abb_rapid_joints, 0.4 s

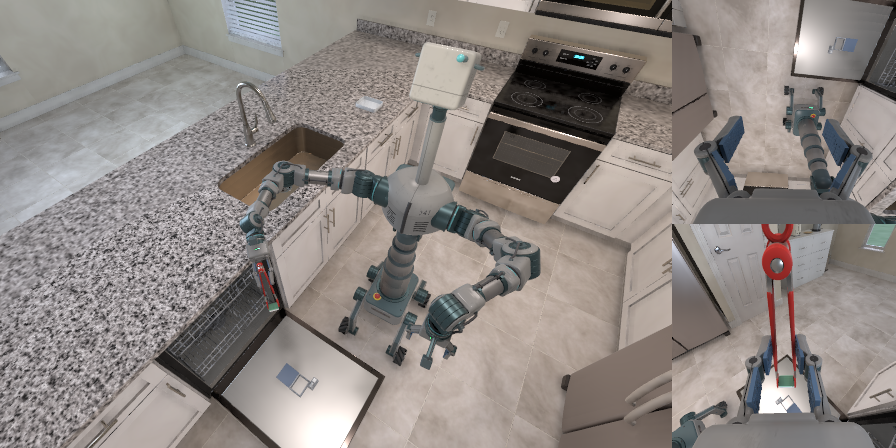R joints 108 68 -97 90 -41 37 -47, 632 -299 1157, 63 70 -34, 75 -67 0, 28. L joints 133 29 -120 65 124 -97 30, 573 240 1185, 0 0 -100, 0 -100 0, 96. Torso joints 333. Base. Camera 971 177 2086, -56 -33 -76, -50 86 0
T_ROB_R: MoveAbsJ [107.9,67.8,-97.1,89.6,-40.8,37.1,-47.3], vmax, fine, tool0;
T_ROB_R: g_MoveTo 28.2;
T_ROB_L: MoveAbsJ [133.0,28.7,-119.9,65.5,124.4,-97.2,29.9], vmax, fine, tool0;
T_ROB_L: g_MoveTo 96.0;
Set_torso [332.9];
Set_base [0.0,0.0,0.0];

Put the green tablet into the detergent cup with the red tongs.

T_ROB_R: MoveAbsJ [108.0,68.2,-97.0,90.0,-40.8,37.0,-47.3], vmax, fine, tool0;
T_ROB_R: g_MoveTo 18.6;
T_ROB_L: MoveAbsJ [133.3,28.8,-119.9,66.0,124.4,-97.1,30.3], vmax, fine, tool0;
Set_base [44.1,8.8,2.1];
